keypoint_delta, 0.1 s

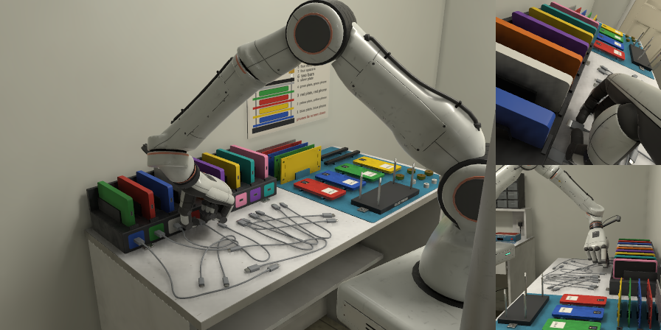R -131 553 1085, -18 97 16, 77 3 64, 2, tips 25 50 154, 26 82 156, 9 64 88, -14 61 79, -31 59 72. Base. Camera 572, -1 34 94, 100 2 0

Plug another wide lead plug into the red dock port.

R495500506505501503498500497t501504499i501495498m500500500r500500500l501500500
